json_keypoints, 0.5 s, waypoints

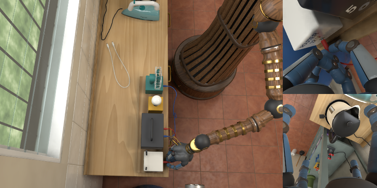R 333 -509 345, 5 0 -100, 75 -66 4, 195, tips 0 -110 179, 109 0 179, 0 109 179, -109 0 179. L 774 679 38, 64 8 -76, -21 -94 -27, 5, tips 0 9 171, -26 0 110, 0 -15 179, 16 0 142. Base. Camera 961 670 1560, -13 -28 -95, -92 39 1
{"right": {"points": [326.9, -509.0, 465.3, 252.7, -437.5, 341.3, 414.1, -579.9, 349.6], "thumb": [0.0, -109.6, 178.9], "index": [109.4, 0.0, 179.0], "middle": [0.0, 109.4, 179.0], "ring": [-109.4, 0.0, 179.0]}, "left": {"points": [696.8, 669.3, 130.0, 770.9, 667.0, 34.9, 776.1, 690.4, 41.7], "thumb": [0.0, 9.4, 171.0], "index": [-26.2, -0.1, 110.4], "middle": [0.0, -15.2, 178.6], "ring": [16.3, -0.1, 142.0]}, "base": [0.0, 0.0, 0.000]}

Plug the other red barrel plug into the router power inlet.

{"right": {"points": [326.6, -509.6, 465.1, 252.4, -438.0, 341.1, 413.8, -580.4, 349.4]}, "left": {"points": [706.4, 666.3, 131.6, 779.5, 659.6, 35.3, 786.4, 689.6, 43.8], "thumb": [0.0, 17.7, 171.8], "index": [-26.2, -0.1, 113.9], "middle": [1.2, -12.5, 179.0], "ring": [22.7, 0.0, 133.7]}, "base": [0.8, 0.6, 0.000]}
